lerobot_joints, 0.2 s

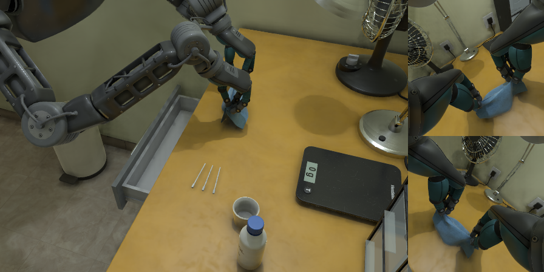R joints 48 18 -42 95 41 -82 19, 591 -23 969, -6 8 -100, 87 50 -1, 0, tips 15 39 125, 21 51 126, 4 50 125, -13 47 121. L joints 44 21 -45 110 17 -101 61, 559 77 971, 3 -9 -100, -98 -21 0, 0, tips 16 -40 125, 22 -52 126, 4 -49 125, -12 -47 122. Torso joints 332. Base. Camera 865 -679 1561, -34 62 -71, 88 48 0
{"right_j1.pos": 48.2, "right_j2.pos": 17.7, "right_j3.pos": -41.5, "right_j4.pos": 95.2, "right_j5.pos": 40.8, "right_j6.pos": -82.4, "right_j7.pos": 19.0, "right_grip.pos": 0, "right_thumb_x.pos": 14.7, "right_thumb_y.pos": 38.6, "right_thumb_z.pos": 124.8, "right_index_x.pos": 21.2, "right_index_y.pos": 51.4, "right_index_z.pos": 125.6, "right_middle_x.pos": 3.7, "right_middle_y.pos": 50.3, "right_middle_z.pos": 125.1, "right_ring_x.pos": -12.7, "right_ring_y.pos": 47.1, "right_ring_z.pos": 121.4, "left_j1.pos": 43.9, "left_j2.pos": 20.8, "left_j3.pos": -44.6, "left_j4.pos": 109.5, "left_j5.pos": 17.4, "left_j6.pos": -101.0, "left_j7.pos": 60.9, "left_grip.pos": 0, "left_thumb_x.pos": 15.9, "left_thumb_y.pos": -40.0, "left_thumb_z.pos": 125.2, "left_index_x.pos": 22.2, "left_index_y.pos": -52.4, "left_index_z.pos": 126.2, "left_middle_x.pos": 3.5, "left_middle_y.pos": -49.0, "left_middle_z.pos": 125.4, "left_ring_x.pos": -12.5, "left_ring_y.pos": -47.3, "left_ring_z.pos": 121.9, "t1.pos": 331.8, "forward.pos": 0.0, "left.pos": 0.0, "turn_left.pos": 0.0}

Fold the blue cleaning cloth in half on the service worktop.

{"right_j1.pos": 48.2, "right_j2.pos": 18.7, "right_j3.pos": -40.7, "right_j4.pos": 98.0, "right_j5.pos": 40.1, "right_j6.pos": -84.8, "right_j7.pos": 22.0, "right_grip.pos": 0, "right_thumb_x.pos": 15.9, "right_thumb_y.pos": 51.7, "right_thumb_z.pos": 120.2, "right_index_x.pos": 20.5, "right_index_y.pos": 44.6, "right_index_z.pos": 123.1, "right_middle_x.pos": 4.0, "right_middle_y.pos": 48.6, "right_middle_z.pos": 124.0, "right_ring_x.pos": -12.6, "right_ring_y.pos": 47.2, "right_ring_z.pos": 121.1, "left_j1.pos": 44.9, "left_j2.pos": 20.3, "left_j3.pos": -44.3, "left_j4.pos": 110.2, "left_j5.pos": 18.9, "left_j6.pos": -101.5, "left_j7.pos": 59.1, "left_grip.pos": 0, "left_thumb_x.pos": 16.5, "left_thumb_y.pos": -55.1, "left_thumb_z.pos": 119.9, "left_index_x.pos": 20.6, "left_index_y.pos": -43.2, "left_index_z.pos": 122.7, "left_middle_x.pos": 3.9, "left_middle_y.pos": -46.1, "left_middle_z.pos": 124.0, "left_ring_x.pos": -12.5, "left_ring_y.pos": -48.0, "left_ring_z.pos": 121.9, "t1.pos": 331.8, "forward.pos": 0.1, "left.pos": 0.0, "turn_left.pos": 0.0}
